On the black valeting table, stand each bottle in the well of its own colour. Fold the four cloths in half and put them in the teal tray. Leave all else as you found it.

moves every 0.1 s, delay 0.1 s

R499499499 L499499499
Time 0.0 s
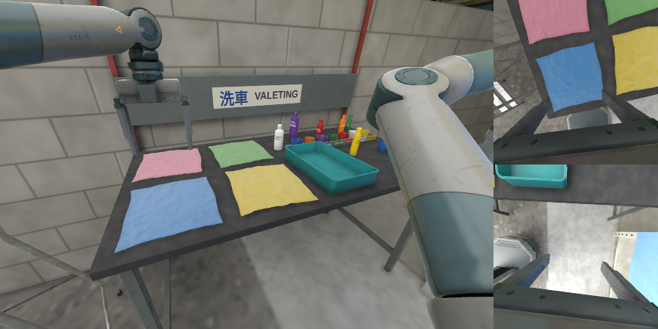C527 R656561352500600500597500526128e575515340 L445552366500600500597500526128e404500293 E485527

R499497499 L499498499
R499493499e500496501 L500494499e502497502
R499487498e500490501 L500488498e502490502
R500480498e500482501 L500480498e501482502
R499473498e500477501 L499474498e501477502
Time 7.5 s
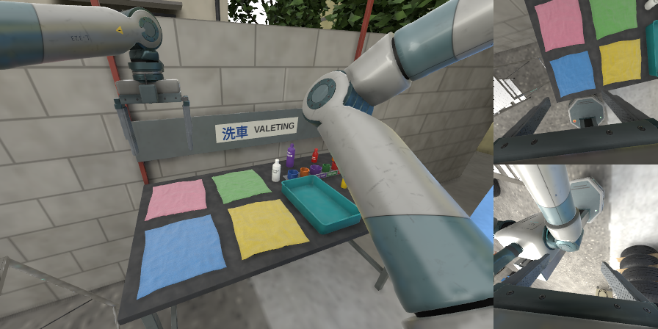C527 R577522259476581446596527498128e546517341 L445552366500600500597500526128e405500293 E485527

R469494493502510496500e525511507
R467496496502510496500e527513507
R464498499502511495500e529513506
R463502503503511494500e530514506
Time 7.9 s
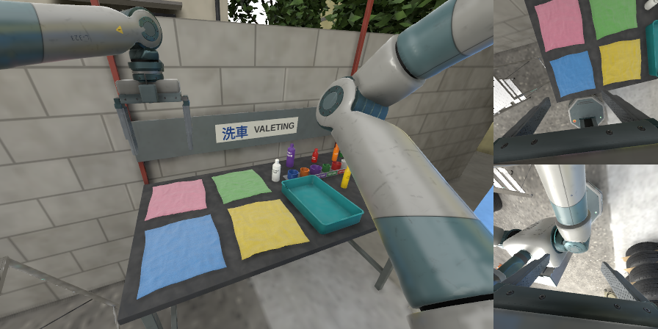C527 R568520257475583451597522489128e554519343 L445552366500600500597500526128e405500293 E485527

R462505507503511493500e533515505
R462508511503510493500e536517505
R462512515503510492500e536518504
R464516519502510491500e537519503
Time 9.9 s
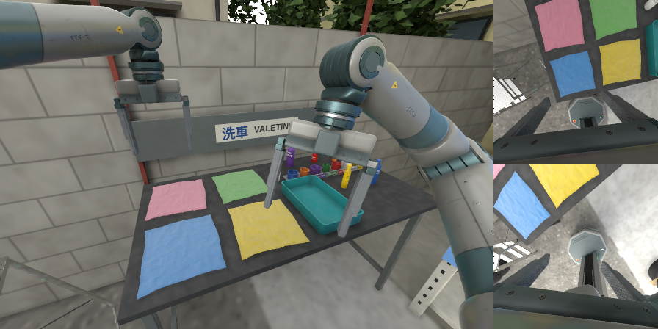C527 R528567320479596483591513460128e613548336 L445552366500600500597500526128e405500293 E485527

R519524580525496501500e526515484
R526522576525495498500e523512484
R531521571523495495500e523512484
R536519565522495492500e520510485
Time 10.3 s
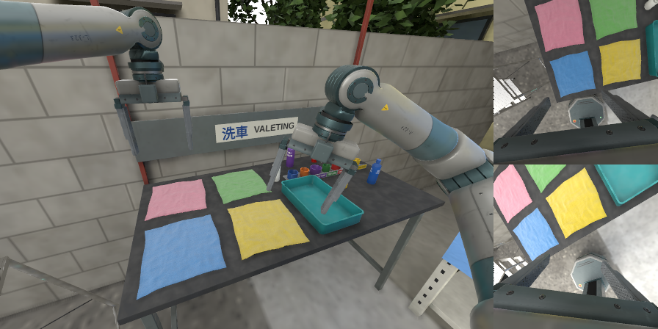C527 R532574343476597504592524468128e621552331 L445552366500600500597500526128e405500293 E485527

R539516560521496490500
R540514554519496489500
R540512549517496488500
R540510543515496488500
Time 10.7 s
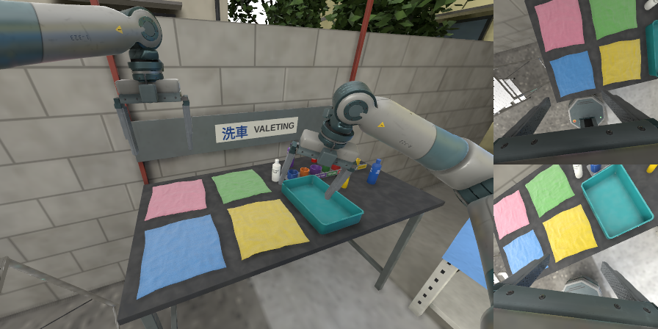C527 R545582366484595527596522480128e628555326 L445552366500600500597500526128e404500293 E485527

R538508537513496488500
R536506531512496488500
R532504526510497489500
R528503521508497490500
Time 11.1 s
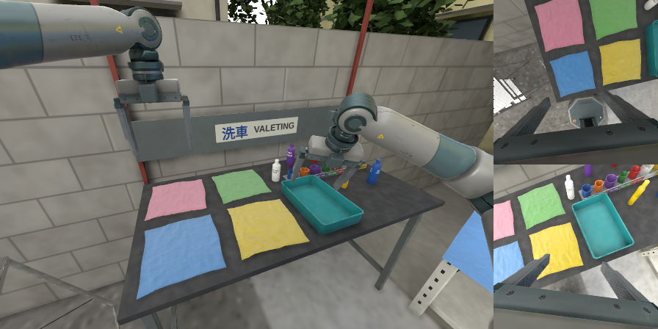C527 R556585378493592539598513487128e633558322 L445552366500600500597500526128e404500293 E485527

R524503517506498492500
R519502512505499493500
R514501508504499495500
R508499504
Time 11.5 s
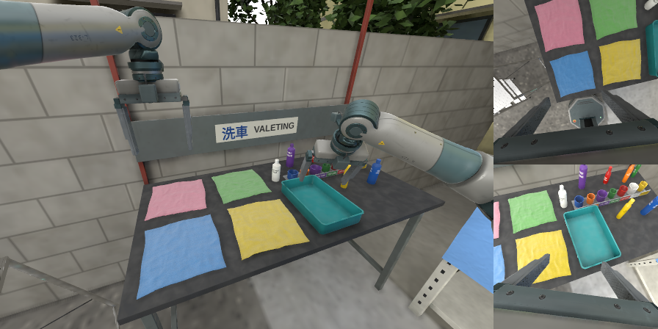C527 R566587386502588547600503491128e635559319 L445552366500600500597500526128e404500293 E485527

hold
R501498500
hold
hold
